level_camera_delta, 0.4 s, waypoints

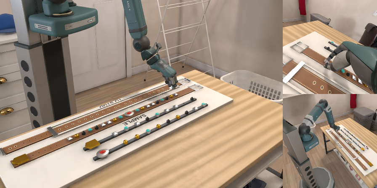R 139 596 1202, 25 95 20, 66 -2 -75, 4, tips 15 33 125, 16 60 126, 6 44 70. Base. Camera 1382, 0 47 88, 100 0 0

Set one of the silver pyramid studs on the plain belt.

R464504546504500496496t501505499i501496499m500500501
